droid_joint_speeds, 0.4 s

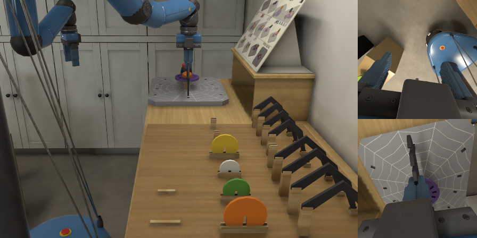R joints -25 43 51 0 -94 147, 617 31 143, 0 0 -100, -85 53 0, 5. L joints 47 -10 123 0 -112 -47, 270 420 126, 0 1 -100, 0 -100 -1, 94. Torso joints 760. Base. Camera -154 -1081 470, 51 77 -38, 84 -55 1

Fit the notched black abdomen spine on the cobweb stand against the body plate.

[-0.01, 0.03, -0.12, -0.01, 0.08, -0.02, 1.00, 0.00, 0.00, 0.00, 0.00, 0.00, 0.00, 0.00, 0.000, 0.000, 0.000, 0.000]
